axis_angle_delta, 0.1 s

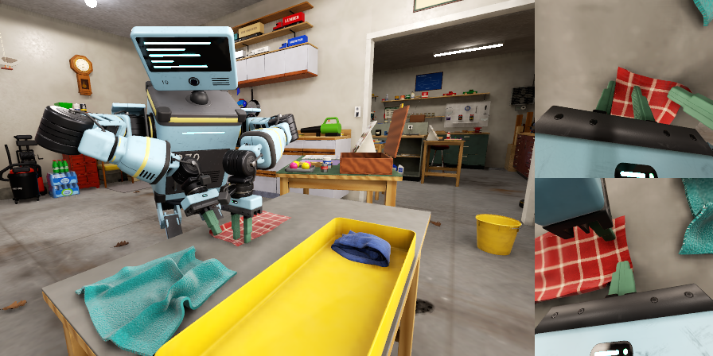R 485 -89 17, 54 21 -81, 35 -94 0, 0. L 560 -44 13, -2 -1 -100, -94 -35 2, 30. Base. Camera 1165 -348 302, -83 54 -18, 55 84 -2

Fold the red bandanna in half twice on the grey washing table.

right position: -0.9 -0.3 -0.2; rotation: -0.29 0.95 0.08 0.2
left position: 0.1 0.1 -0.3; rotation: 0.69 0.63 0.36 0.1; gripper: 3.0
base: 0.0 0.0 0.0
